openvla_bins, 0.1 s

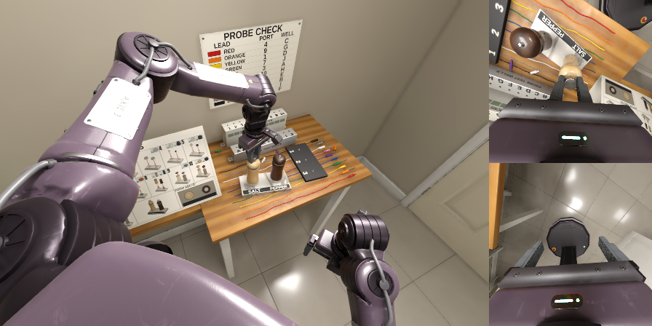R 222 267 548, 0 65 76, 84 41 -36, 110. L 34 -20 777, 0 65 76, -72 53 -45, 23. Base. Head 33 49. Camera 755, 0 -65 -76

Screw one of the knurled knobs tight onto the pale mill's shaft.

128 128 128 128 128 128 255 128 128 128 128 128 128 89 128 128 128 128 128
